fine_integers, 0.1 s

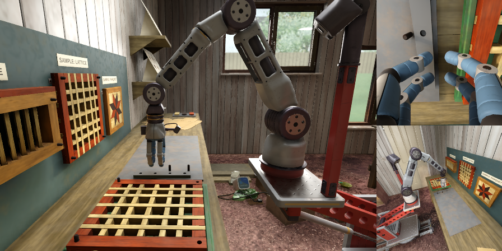R 780 60 935, 0 1 -100, 0 100 1, 17, tips 19 -16 146, 18 16 147, -18 16 147, -18 -16 147. Camera 657 808 1245, 1 -97 -23, -100 -1 0
78047,6011,93463,21,-31411,-212,1666,1850,-1645,14632,1842,1621,14660,-1842,1610,14676,-1842,-1615,14680

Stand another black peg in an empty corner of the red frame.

76274,1796,93462,20,-31384,-125,1673,1846,-1653,14631,1842,1632,14656,-1842,1644,14687,-1842,-1640,14705
